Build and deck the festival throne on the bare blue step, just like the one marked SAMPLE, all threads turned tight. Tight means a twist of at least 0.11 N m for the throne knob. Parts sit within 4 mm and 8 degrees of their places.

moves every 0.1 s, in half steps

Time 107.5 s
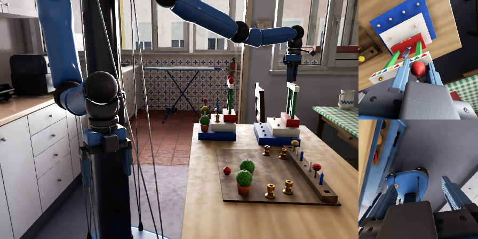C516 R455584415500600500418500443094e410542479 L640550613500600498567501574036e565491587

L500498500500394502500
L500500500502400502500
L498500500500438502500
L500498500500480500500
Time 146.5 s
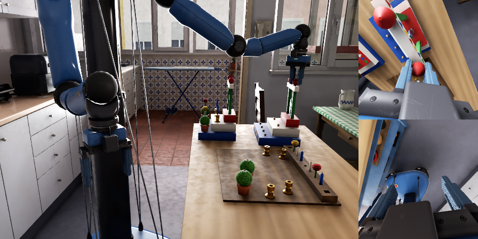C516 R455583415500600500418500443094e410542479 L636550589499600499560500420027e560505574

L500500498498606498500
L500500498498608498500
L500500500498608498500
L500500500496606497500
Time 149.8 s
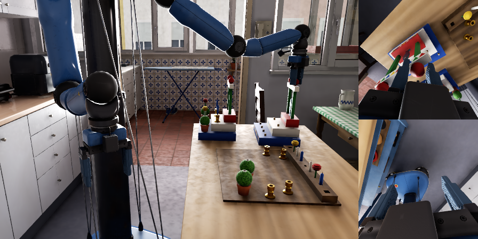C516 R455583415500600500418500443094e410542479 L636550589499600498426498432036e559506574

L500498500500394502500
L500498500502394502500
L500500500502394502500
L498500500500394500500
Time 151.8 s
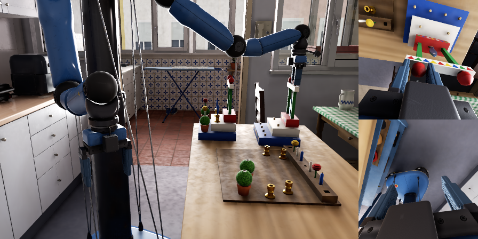C516 R455583415500600500418500443094e410542479 L636550589499600498511502599036e559506574

hold
L500500500500500500464
hold
hold
hold
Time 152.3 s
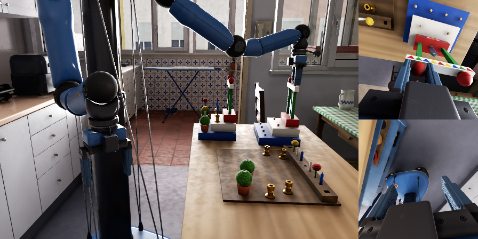C516 R455583415500600500418500443094e410542479 L636550589500600498509502600027e559506574

hold
hold
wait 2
L498498502500546500500
L498498502500592498500
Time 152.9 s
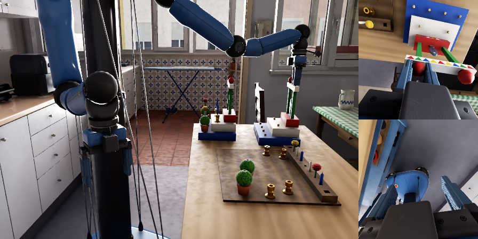C516 R455583415500600500418500443094e410542479 L636550589499600498523502597027e559506574

L500498500500606498500
L500498500500606498500
L500498500498606498500
L500498500498608498500
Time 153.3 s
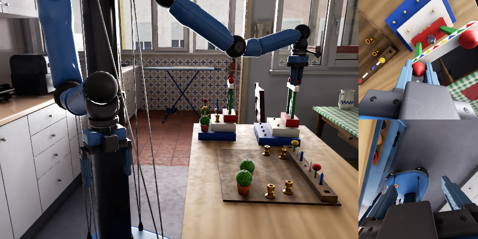C516 R455583415500600500418500443094e410542479 L636550589499600498587501549027e559506574

L500498500498606498500
L500498500498606498500
L500500500500608498500
L500500500500608498500
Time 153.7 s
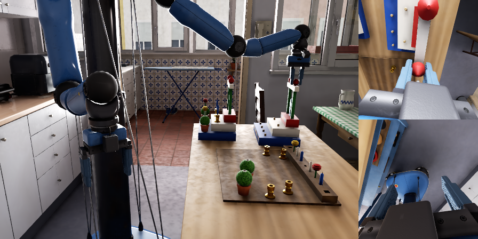C516 R455583415500600500418500443094e410542479 L636550589499600499595500470027e559506574

L500498500498606498500
L500498500498606498500
L500500500498606498500
L500500498498608498500
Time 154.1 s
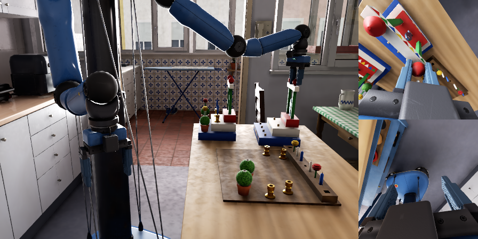C516 R455583415500600500418500443094e410542479 L636550589499600499552499415027e559506574

L500500498498608498500
L500500498498606498500
L500498500498606498500
L500498500498606500500
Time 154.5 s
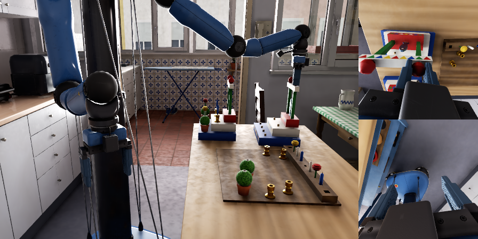C516 R455583415500600500418500443094e410542479 L636550589499600499463499407027e559506574

L500498500498608500500
L498498498496608499500
L498498498496606499500
L498500500498606498500
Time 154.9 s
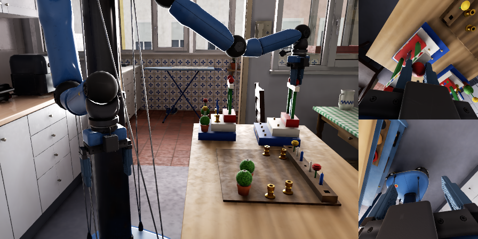C516 R455583415500600500418500443094e410542479 L636551589499600499411499455027e559506574

L498500500498608498500
L498498500498608500500
L500498500498606498500
L500498500498606498500
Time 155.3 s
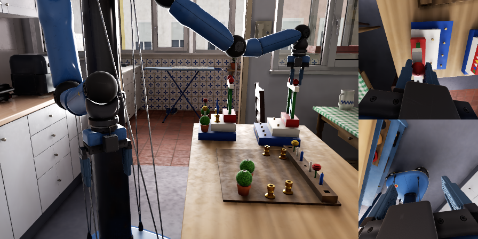C516 R455583415500600500418500443094e410542479 L636551589499600498406500535026e559506574

L500498500500606498500
L500498500498600498510
L500498500498562498500
hold
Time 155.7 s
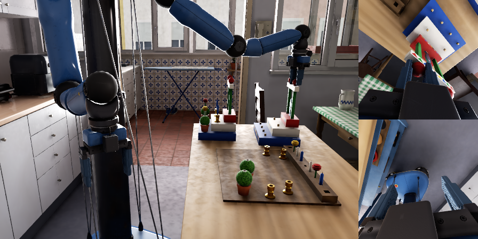C516 R455583415500600500418500443094e410542479 L636551589499600499457501590027e560506574

hold
L498500500500500500500
hold
L500500500
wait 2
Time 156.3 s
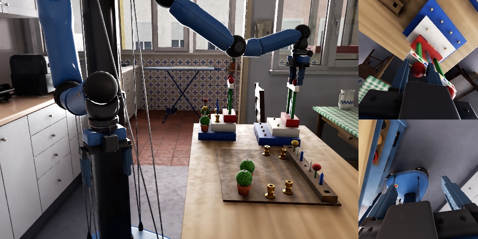C516 R455583415500600500418500443094e410542479 L636551589499600499458501591036e559506574

L500500500500454500500
L500500500500410500500
L498500500500396502500
L498498500502392502500
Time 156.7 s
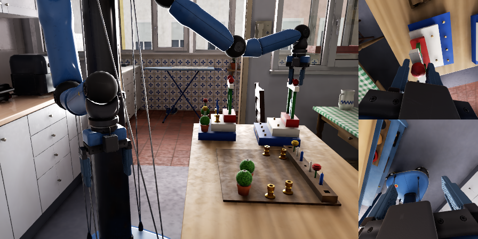C516 R455583415500600500418500443094e410542479 L636551589499600498412500547036e559506574

L500498500502392502500
L500500500500394502500
L500500500500394502500
L500500500502394502500
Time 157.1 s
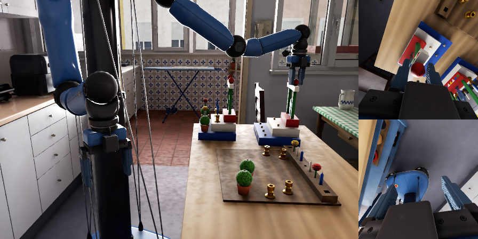C516 R455583415500600500418500443094e410542479 L636551589499600498405499468036e559506574

L500498500502394502500
L500498500502392500500
L500500500500392500500
L498500500500394502500
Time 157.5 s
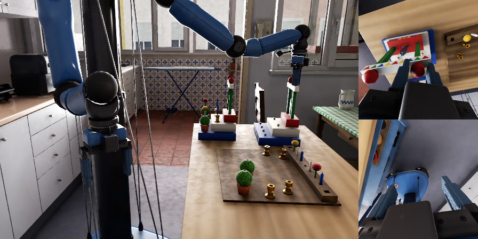C516 R455584415500600500418500443094e410542479 L636551589500600498460498408036e559506574

L498498502500394502500
L500498502502394502500
L500500500502394502500
L500500498500394502500
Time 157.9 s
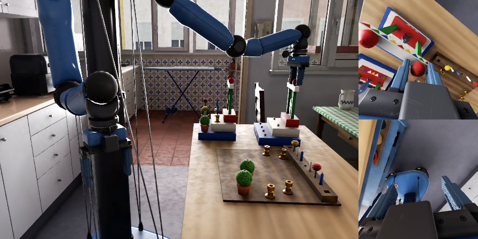C516 R455583415500600500418500443094e410542479 L636550589499600499530499405036e559506574

L500500500500392500500
L500498502502392500500
L498500500502394502500
L500500500500394502500
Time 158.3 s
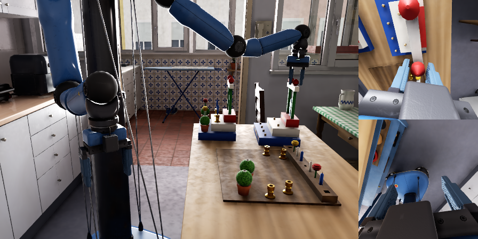C516 R455583415500600500418500443094e410542479 L636551589499600499594500467036e559506574

L500500500500394502500
L500498500500394500500
L500498500502394500500
L498500500502394502500
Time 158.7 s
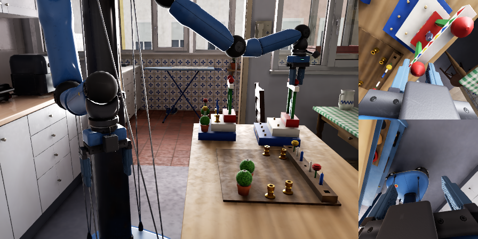C516 R455583415500600500418500443094e410542479 L636551589499600499589501546036e559506574

L498500500500392502500
L500500500500392502500
L500498502502394502500
L500498500502402500500
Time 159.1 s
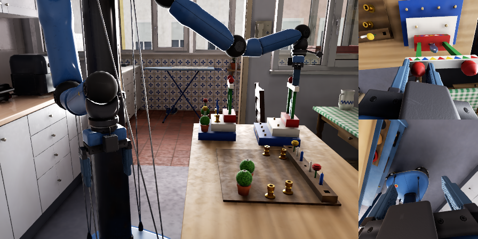C516 R455583415500600500418500443094e410542479 L636551589499600498536502593036e560506574

L500500500500438500500
hold
hold
L500498500500500500464
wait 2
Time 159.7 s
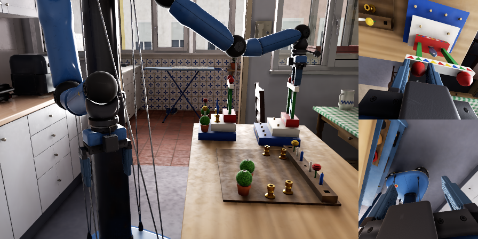C516 R455583415500600500418500443094e410542479 L636550589499600498509502600036e559506574

hold
hold
hold
hold
hold
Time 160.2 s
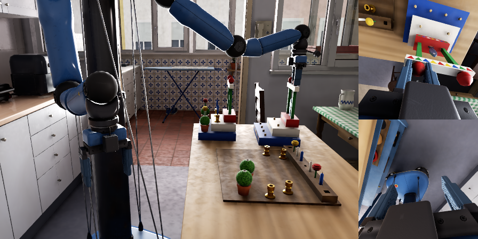C516 R455583415500600500418500443094e410542479 L636550589499600498509502600027e559506574

L500500500500546500500
L500500500500592498500
L498500500500606498500
L498500500498606498500
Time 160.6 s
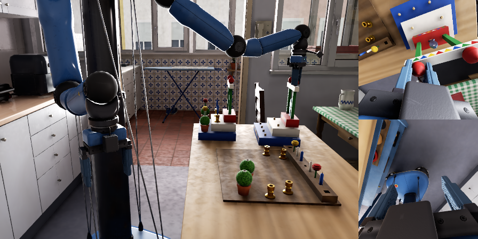C516 R455583415500600500418500443094e410542479 L636550589499600499568502573027e559506574

L500500500498606498500
L500500500498606498500
L500500500500608498500
L500500500500608498500
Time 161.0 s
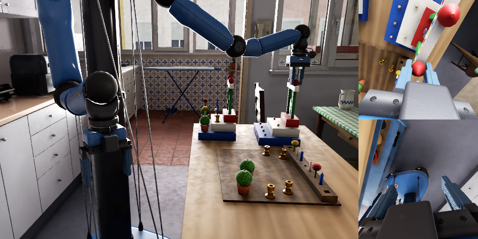C516 R455583415500600500418500443094e410542479 L636551589499600499599501510027e559506574

L500500500498606498500
L502500500498606498500
L502500500498608498500
L500500500498608498500
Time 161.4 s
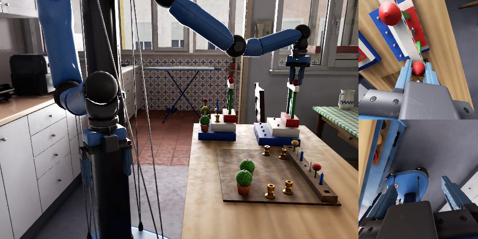C516 R455583415500600500418500443094e410542479 L636551589499600499568500427027e560506574

L500500500498606498500
L500500500498606498500
L500500500498608498500
L500500500498606498500
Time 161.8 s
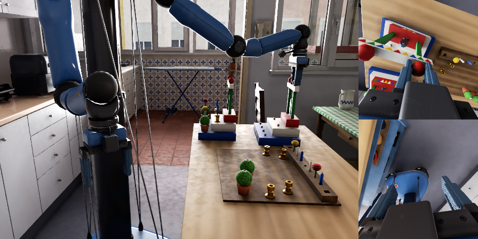C516 R455583415500600500418500443094e410542479 L636551589499600499492499400027e559506574

L500500498498606498500
L500500498498608500500
L500500500498606500500
L498500500498606500500
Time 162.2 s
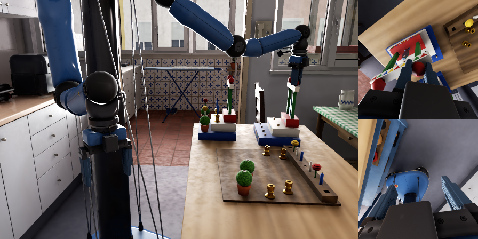C516 R455583415500600500418500443094e410542479 L636551589499600499422499437027e559506574

L498500500498608500500
L498500500498608500500
L498500500498606498500
L500500500498606498500
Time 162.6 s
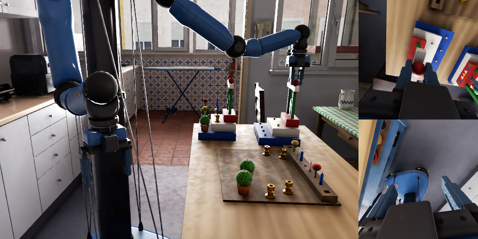C516 R455583415500600500418500443094e410542479 L636551589499600498401500515027e559506574

L500500500500606498500
L500500500500606498500
L500500498498608498500
L500500498498600498510
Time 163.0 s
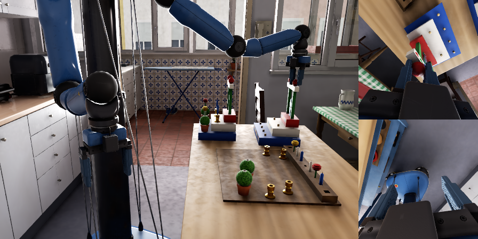C516 R455583415500600500418500443094e410542479 L636551589499600499443500582027e559506574

L500500500498560498509
L500500500498520500500
hold
hold
hold
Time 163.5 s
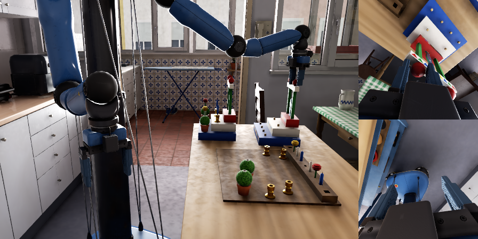C516 R455583415500600500418500443094e410542479 L636551589499600498458501591036e559506574

hold
hold
L500500500502456500500
L500500500502412500500
L500498500500396502500
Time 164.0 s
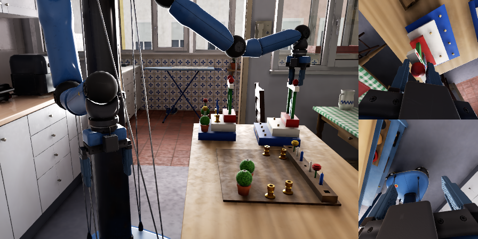C516 R455583415500600500418500443094e410542479 L636551589499600499424501565036e559506574

L500498500500396502500
L500498500502396502500
L498500500502396502500
L498500500500396500500
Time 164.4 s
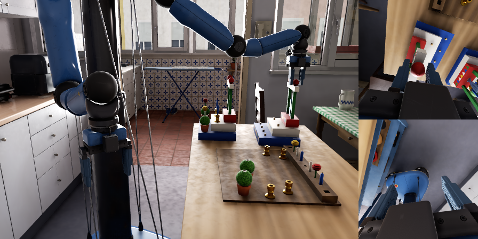C516 R455583415500600500418500443094e410542479 L636551589499600498400499490036e559506574

L500500500500396500500
L500500500502396502500
L500498500502396502500
L500498500500394502500
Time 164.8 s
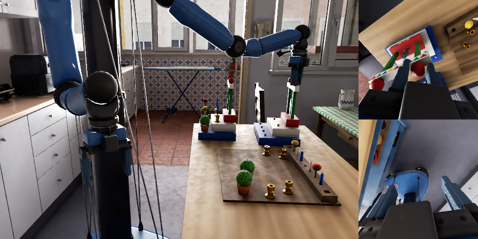C516 R455583415500600500418500443094e410542479 L636551589499600499438499421036e559506574

L500500500500394502500
L500500502500396502500
L500498500502396502500
L498498500502396502500
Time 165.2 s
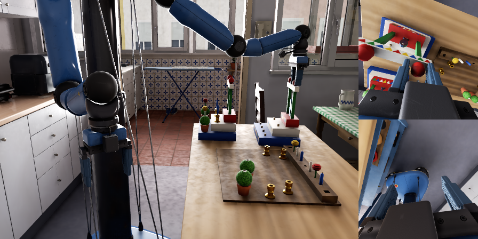C516 R455583415500600500418500443094e410542479 L636551589499600499514499401036e560506574

L498500500500396500500
L500500500500396500500
L500500500502396502500
L500500500502396502500
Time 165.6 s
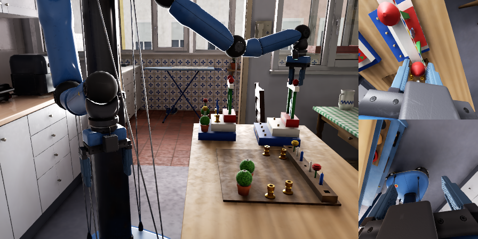C516 R455583415500600500418500443094e410542479 L636551589499600499575500433036e559506574

L500500500500394502500
L500498500500394500500
L500498502502396500500
L498500500502396502500
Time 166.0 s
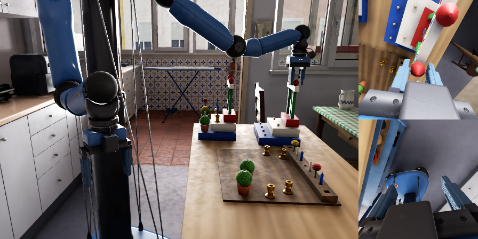C516 R455583415500600500418500443094e410542479 L636551589499600499598501518036e559506574

L498500500500396502500
L500500500500396500500
L500500500500402500500
L500498500500440502500
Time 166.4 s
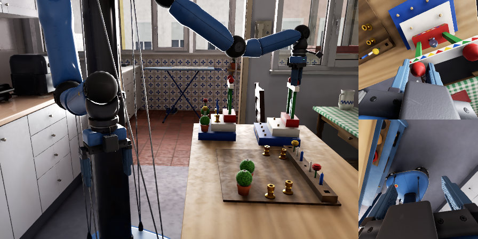C516 R455583415500600500418500443094e410542479 L636551589500600498561502579036e559506574

L500498500500480502500
hold
L500500500500500500464
hold
hold
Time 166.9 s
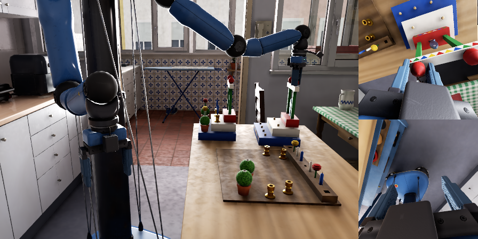C516 R455583415500600500418500443094e410542479 L636551589499600498558502582034e560506574

hold
hold
hold
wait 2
L498498500500546498500
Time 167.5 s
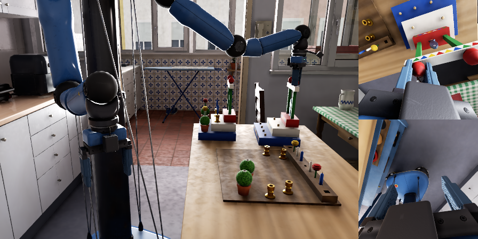C516 R455583415500600500418500443094e410542479 L636551589499600498562502579026e560506574

L498498500500590498500
L500500500500604498500
L500498500498606498500
L500498500498606498500
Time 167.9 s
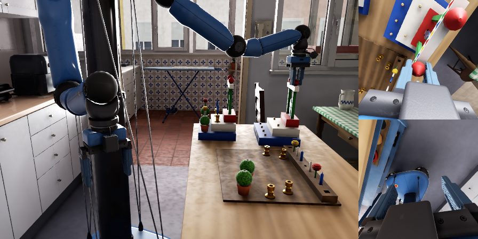C516 R455583415500600500418500443094e410542479 L636551589499600499598501520026e559506574

L500500500498606498500
L500500500498604498500
L500500500498604498500
L500498500498606498500
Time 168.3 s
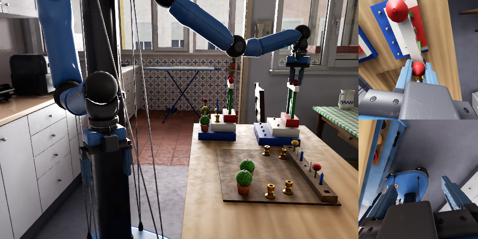C516 R455583415500600500418500443094e410542479 L636551589499600499582500443026e559506574

L500498500498606498500
L500498500498606498500
L500500500498606498500
L500500500498606498500
